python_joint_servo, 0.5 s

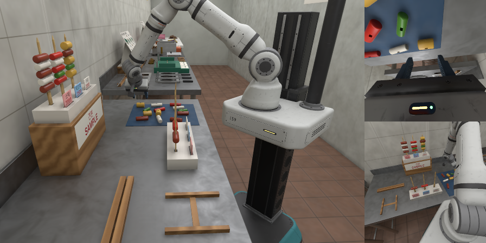R joints 61 49 97 -65 43 -52, 236 -594 71, -45 -45 -77, 70 -71 0, 58. Torso joints 532. Base. Camera 908 454 451, -63 -67 -39, -73 68 1
arm.servo_j([1.059, 0.864, 1.688, -1.133, 0.746, -0.909])
arm.gripper.move(0.058)
torso.move(0.532)
base.move(0.000, 0.000, 0.000)

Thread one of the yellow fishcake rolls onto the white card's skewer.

arm.servo_j([1.080, 0.900, 1.679, -1.213, 0.703, -0.888])
arm.gripper.move(0.055)
